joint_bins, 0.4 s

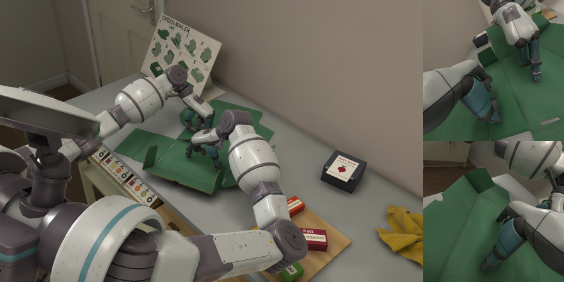R joints 84 30 -51 90 80 -76 -37, 757 -30 17, 0 0 -100, 14 99 0, 83, tips 20 -13 152, 20 127 153, 9 54 91. L joints 91 14 -37 52 78 -87 -60, 895 47 25, -8 -9 -99, -11 99 -8, 2, tips 24 -29 133, 30 -52 80, 7 -50 80. Torso joints 393. Base. Camera -270 -556 1059, 70 34 -63, 45 -89 2

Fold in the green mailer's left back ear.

128 128 128 127 128 128 127 172 128 128 128 128 128 128 128 128 128 129 123 122 121 120 131 127 3 128 128 128 128 128 128 128 128 128 128 128 128 128
